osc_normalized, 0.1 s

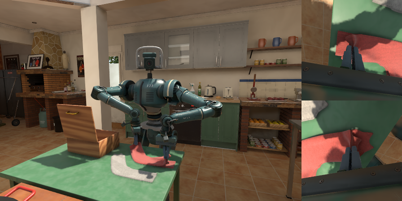R 266 31 52, 0 0 -100, -69 -73 0, 3. L 350 313 56, -1 0 -100, 22 -98 0, 4. Base. Camera 1189 751 498, -83 -54 -13, -54 84 -1

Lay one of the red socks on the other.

[-0.035, 0.009, -0.057, 0.000, 0.000, 0.000, 0.92, -0.034, 0.011, -0.059, 0.000, 0.000, 0.000, 0.89, 0.000, 0.000, 0.000]
